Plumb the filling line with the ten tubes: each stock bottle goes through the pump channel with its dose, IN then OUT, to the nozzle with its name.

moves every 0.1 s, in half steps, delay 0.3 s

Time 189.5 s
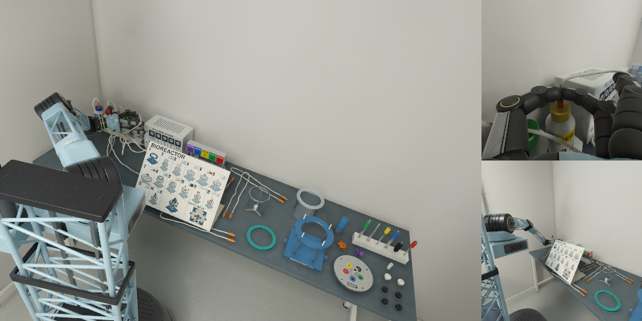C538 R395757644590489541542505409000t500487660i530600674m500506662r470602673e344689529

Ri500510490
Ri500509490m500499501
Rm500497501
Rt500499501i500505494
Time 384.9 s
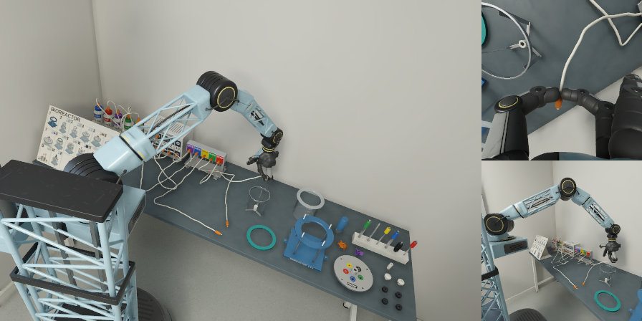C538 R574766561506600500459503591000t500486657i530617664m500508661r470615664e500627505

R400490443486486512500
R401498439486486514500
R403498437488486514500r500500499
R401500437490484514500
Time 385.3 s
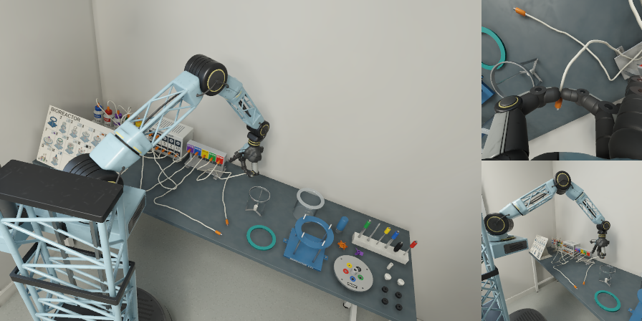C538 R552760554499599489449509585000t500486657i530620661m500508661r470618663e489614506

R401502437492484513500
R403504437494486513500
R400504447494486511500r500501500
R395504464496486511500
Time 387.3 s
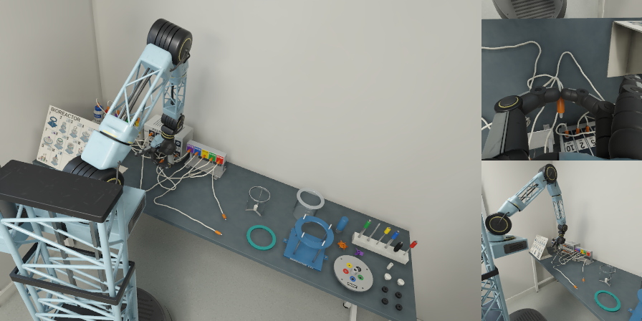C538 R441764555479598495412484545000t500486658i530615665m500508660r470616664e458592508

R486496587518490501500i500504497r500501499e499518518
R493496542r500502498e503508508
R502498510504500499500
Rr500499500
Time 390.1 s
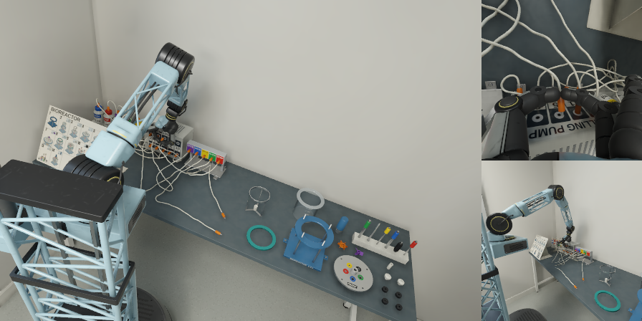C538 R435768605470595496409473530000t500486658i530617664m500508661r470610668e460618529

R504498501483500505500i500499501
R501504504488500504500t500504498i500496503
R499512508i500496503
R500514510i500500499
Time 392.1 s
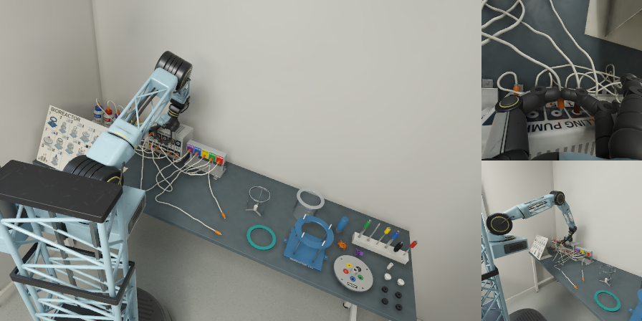C538 R434769609468593483408473528000t500486659i530610668m500507661r470611668e458628535

R496500488
R493500481500500500500i500497502m500486491r500494503
R493500479i500496502r500495503
R493500481498500500500t500507496i500493504m500489494r500494503
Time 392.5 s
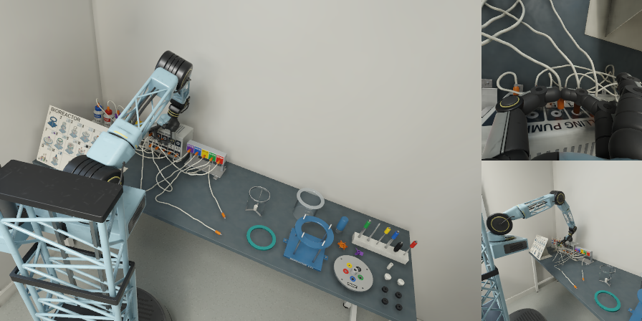C538 R434769608468593483408473527000t500486659i530605671m500507661r470607670e458628534

R496500490t500506497i500494503m500491495r500494503
R497500496i500495502
Rr500497501
Ri500498501r500498501
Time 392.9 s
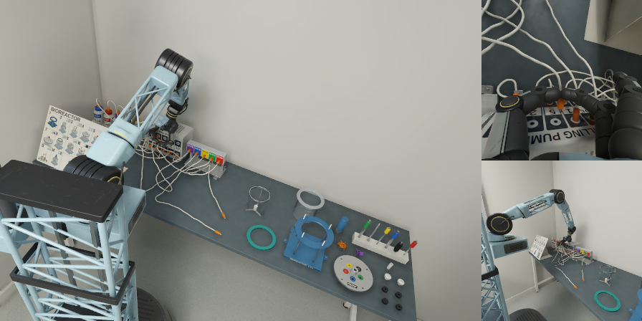C538 R433769605468593483408473527000t500486659i530600674m500507661r470600674e458625533

hold
R502498502506504497500
R505498503511510494500
R507496505517514493500
R507498505519514493500t500506496
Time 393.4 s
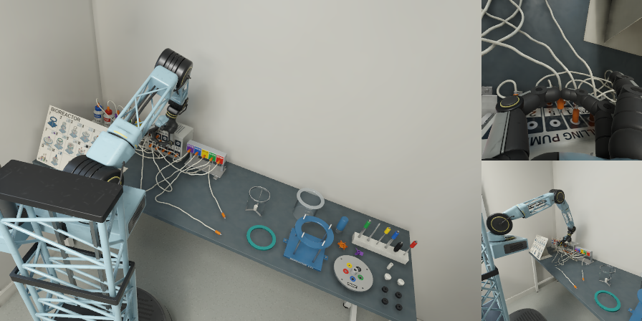C538 R432769604468593482408473527000t500486659i530595676m500507661r470595676e458625533

R507498505517514493500
R505498505515512493500
R503502508510508496500
R503506508
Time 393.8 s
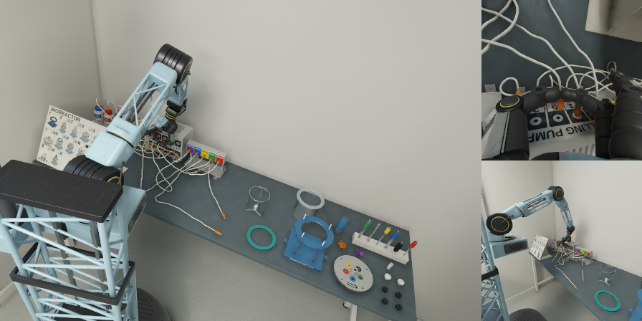C538 R434769605471596495409474532000t500486659i530595676m500507661r470595676e458619530

R502510510
R502510510
R500508510t500507496m500490494
R502506512m500488493
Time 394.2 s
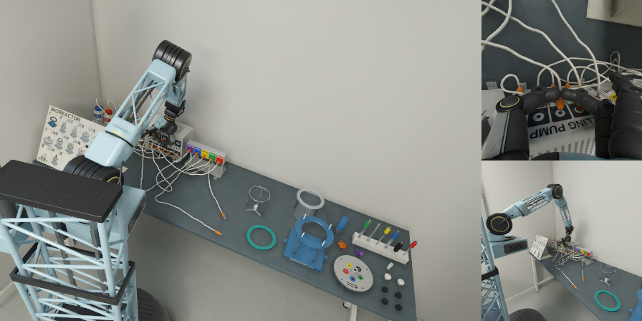C538 R434769607474596504410474536000t500486659i530595676m500507661r470595676e457616528

R502500512502498498500t500509495m500487492
R504492510505498495500t500509494m500485491
R503486508507498495500t500510493m500484489
R503482508508496497500t500511493m500483489
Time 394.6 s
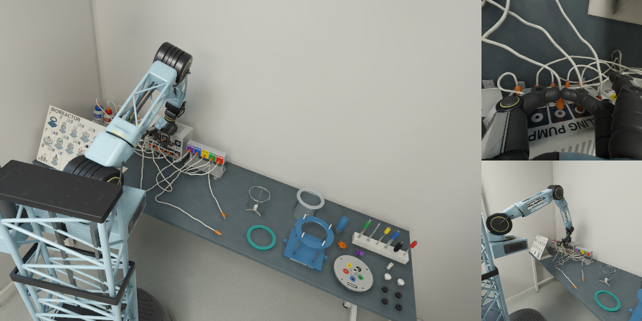C538 R434771608473596505410473535000t500486659i530595676m500507661r470596676e458618529

R504484510
R506490511
hold
hold
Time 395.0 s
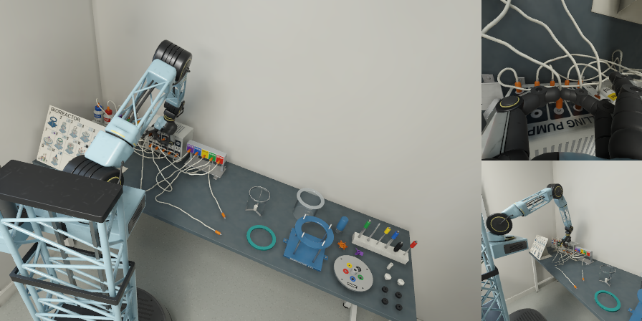C538 R435769609475597509408474530000t500486659i530595676m500506661r470594677e458616528

hold
R507492517t500515490i500501499m500480486r500502499
R510492523t500521485i500503499m500471476r500503498
R515492528t500524482i500502499m500467471r500502499
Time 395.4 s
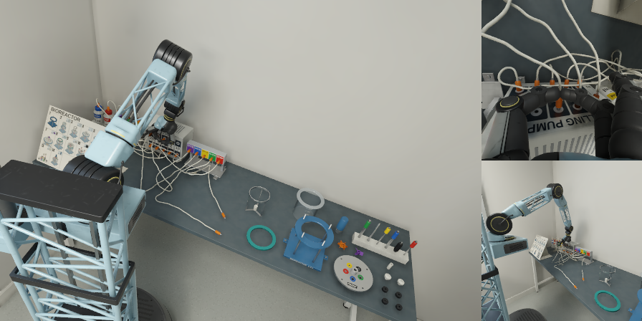C538 R435769609475597509408474530000t500486660i530595676m500506661r470595677e458616528

R517492532t500525481m500466470r500501500
R515490532i500498501m500465469r500499500
R515486528
R517480528
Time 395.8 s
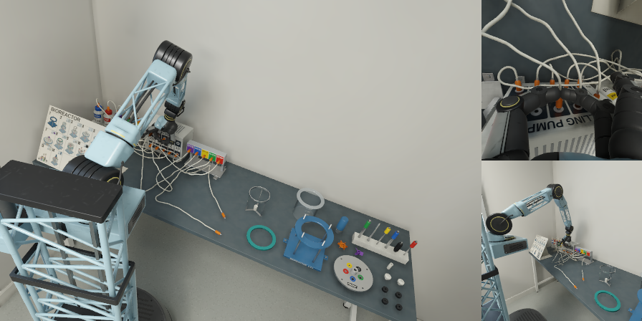C538 R435769609475597508408474530000t500486660i530597675m500507662r470596675e458617528

R517476528
R517480528504504499500
R514486526t500526480i500499500m500464468r500501500
R514488526
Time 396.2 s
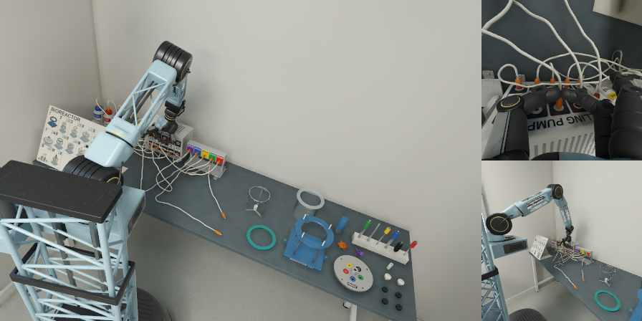C538 R435769610475597508408474528000t500487660i530596676m500506662r470594676e458617528

hold
hold
R506494513502502500500t500523481i500503499m500467471r500502499
R500498500500500500500t500512490i500514493m500483485r500506497
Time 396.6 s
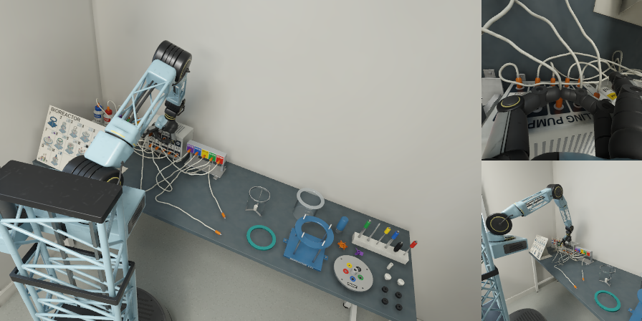C538 R436769610476597507407475528000t500487660i530595676m500506662r470594676e457617528

R499498496t500498496i500521488m500503495r500517490
R499498496t500493499i500516490m500511498r500519489
R499496496t500492499i500516489m500512499r500518489
R498496498t500493499i500513490r500517488
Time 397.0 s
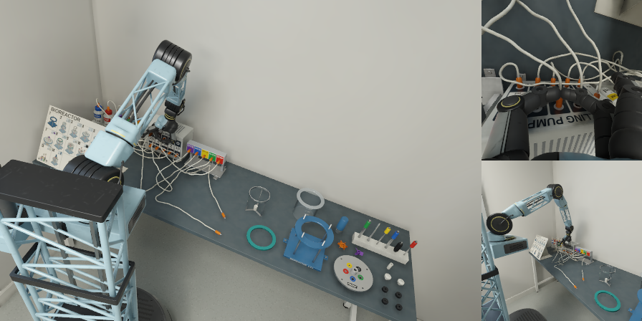C538 R436769610476597507407475527000t500487660i530602673m500507662r470597675e457616528

Rt500497499m500504501r500512490
R500500500r500507494
R502496498t500501500i500502498m500499500
R505480493e496482490
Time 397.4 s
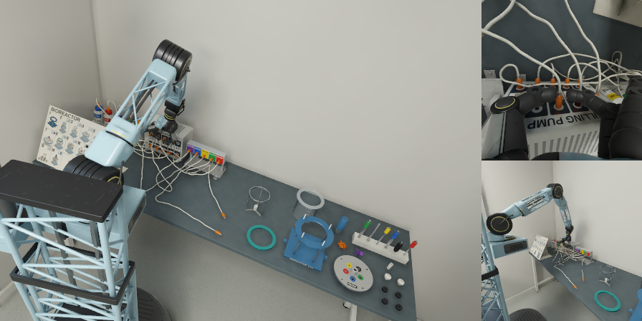C538 R435768609476597507407475528015t500480658i530623659m500518660r470621661e458616528

R510460488r500504496e497468480
R518446475i500503497e505454467
R528444459
R545456438498506500500
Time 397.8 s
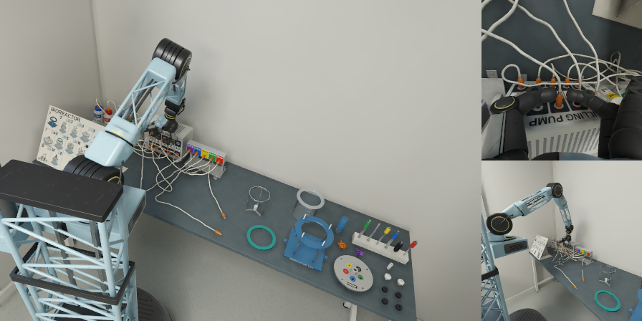C538 R436766608476597507407475528015t500480658i530622659m500518660r470622660e457614527

R558476422496512501500
R565498412494524499500
R564514411491536497500
R561522411489540496500
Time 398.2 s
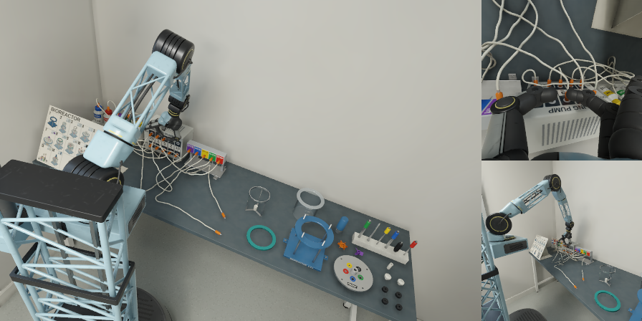C538 R442756600476597508408475529014t500480658i530622659m500518660r470622659e460603518

R563522411489542496500
R564522411489542496500
R564522411489542496500
R563522413491540495500
